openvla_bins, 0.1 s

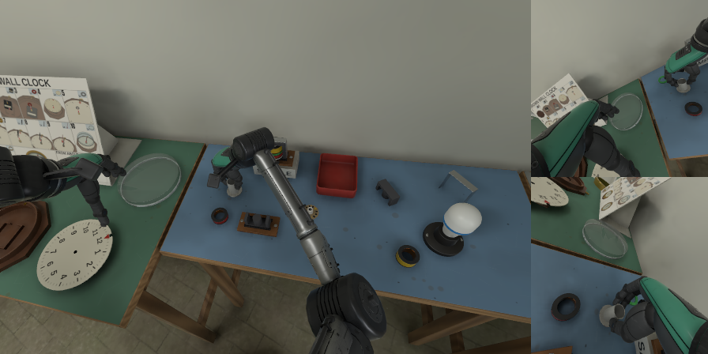R -89 14 731, 12 60 79, -76 -46 46, 20, tips 15 29 124, 24 64 125, 6 64 125, -10 40 64, -21 39 58. L -309 35 552, 10 61 79, 8 79 -61, 96, tips 15 12 123, 21 -106 124, 4 -106 125, -13 -107 122, -28 -104 102. Base. Camera 617, -10 -60 -79

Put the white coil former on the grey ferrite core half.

128 128 127 128 128 128 14 128 128 128 128 127 127 128 128 128 128 128 127 129 128 127 128 128 128 128 128 128 255 128 128 128 128 128 128 128 128 128 128 128 128 128 128 128 128 128 128
